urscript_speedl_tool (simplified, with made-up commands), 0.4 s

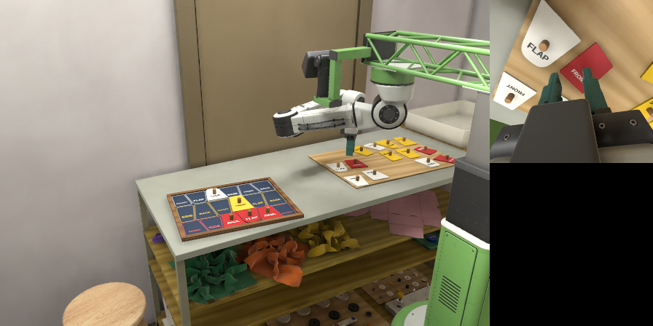R 434 684 1696, -1 100 0, 36 1 93, 33. Base. Camera 762, -1 39 92, 100 3 0

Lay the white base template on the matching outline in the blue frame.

speedl(in_tool([-0.206, 0.133, -0.001, 0.01, 0.00, 0.45]), a=5)
rq_move(165)
set_base([0.000, 0.000, 0.000])
